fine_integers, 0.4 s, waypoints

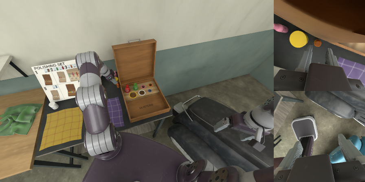R 283 -301 303, 0 0 -100, 0 -100 0, 94. L 522 420 101, 28 -25 -93, -65 -76 1, 36. Base. Head 21 54. Camera 11 28 797, 55 21 -81, 36 -93 0
28297,-30085,30338,31415,-1,-24,9400,52151,42040,10057,27718,-10251,5326,3604,0,0,0,3632,9360

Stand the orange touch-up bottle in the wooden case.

28287,-30110,30334,31422,0,-10,9400,54024,41158,4394,27757,-10211,5362,3604,4,-9,-2,3631,9359
